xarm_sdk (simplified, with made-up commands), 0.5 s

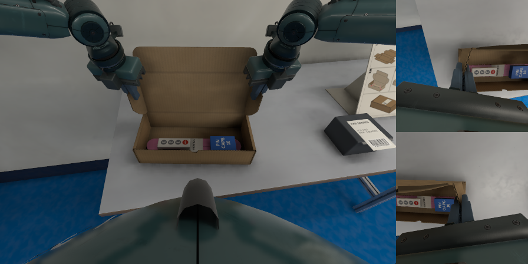R 510 -163 181, 26 7 -96, 23 -97 -1, 2. L 511 179 180, 26 -7 -96, -23 -97 1, 2. Base. Head 0 50. Camera 106 0 500, 64 0 -77, 0 -100 0
right.set_servo_cartesian([509.7, -163.2, 181.1, -179.5, -15.4, 13.3])
right.set_gripper_position(18)
left.set_servo_cartesian([510.9, 179.3, 180.5, 179.5, -15.6, -13.3])
left.set_gripper_position(18)
base.move(0.0, 0.0, 0.0)
head.move(-0.1, 50.0)

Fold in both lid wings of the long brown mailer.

right.set_servo_cartesian([478.7, -149.9, 162.5, -176.7, -31.3, -8.5])
right.set_gripper_position(1)
left.set_servo_cartesian([480.2, 166.3, 162.6, 177.0, -31.3, 8.2])
left.set_gripper_position(0)
base.move(0.1, -0.1, 0.0)
